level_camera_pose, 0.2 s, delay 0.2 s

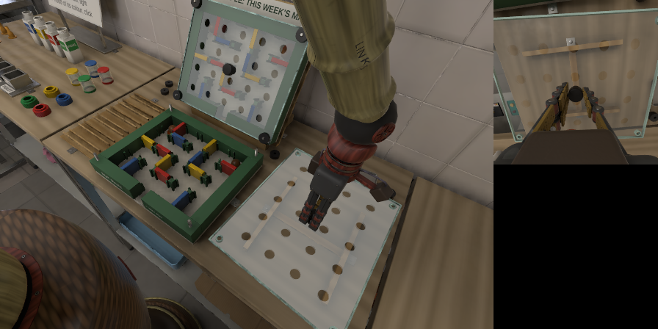R 178 500 290, -1 100 0, 62 1 78, 30. Base. Camera 1453, 4 76 65, 100 -5 0
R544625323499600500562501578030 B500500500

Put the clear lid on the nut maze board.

R538608329499600500585501553001
